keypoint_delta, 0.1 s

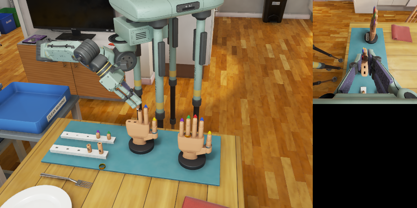R -96 580 899, 64 75 -13, -20 -1 -98, 15. Base. Camera 1622, -2 55 83, 100 3 0

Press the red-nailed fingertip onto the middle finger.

R507503499498499485504499515 B500500500
